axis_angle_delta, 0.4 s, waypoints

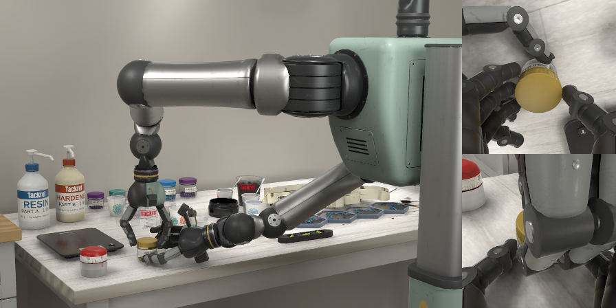R 593 311 23, 65 69 -31, 76 -62 20, 42, tips 0 -30 144, 23 79 145, 0 30 146, -23 78 145. L 599 320 56, 0 0 -100, 34 94 0, 49, tips 0 34 145, 23 -28 147, 0 -33 147, -23 -27 147. Camera -1008 1079 548, 84 -52 -16, -53 -85 1

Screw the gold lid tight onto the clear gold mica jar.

right position: -0.1 0.0 0.0; rotation: -0.77 -0.62 -0.15 0.2; gripper: 2.7; thumb: 0.0 2.6 -1.0; index: 0.0 0.0 0.0; middle: 0.0 -3.9 -1.7; ring: 0.0 0.1 0.0
left position: 0.1 0.0 -0.4; rotation: 0.00 0.02 -1.00 6.5; gripper: 3.0; thumb: 0.0 -2.9 -0.9; index: 0.0 1.2 -0.3; middle: 0.0 1.9 -0.5; ring: 0.0 1.4 -0.4
